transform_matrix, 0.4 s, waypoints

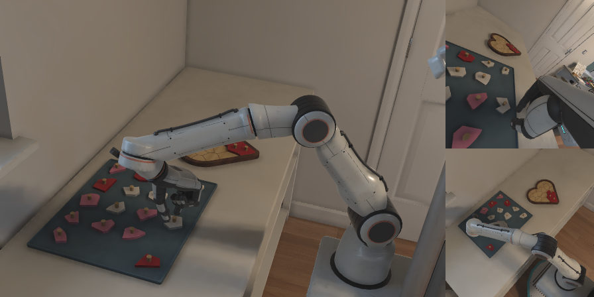R 596 103 874, 0 -1 -100, -41 -91 1, 6, tips 22 47 177, 22 86 178, 8 61 106, -14 57 94, -30 55 85. Base. Camera 157 1191 1775, 24 -83 -50, -95 -31 7
matrix: 0.912 -0.410 -0.002 0.596 -0.410 -0.912 -0.012 0.103 0.003 0.012 -1.000 0.874; gripper: 0.006; thumb: 0.022 0.047 0.177; index: 0.022 0.086 0.178; middle: 0.008 0.061 0.106; ring: -0.014 0.057 0.094; little: -0.030 0.055 0.085
base: 0.000 0.000 0.000

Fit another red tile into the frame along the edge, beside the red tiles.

matrix: 0.944 -0.330 -0.002 0.602 -0.330 -0.944 0.000 0.229 -0.002 0.001 -1.000 0.859; gripper: 0.005; thumb: 0.022 0.046 0.177; little: -0.030 0.056 0.084
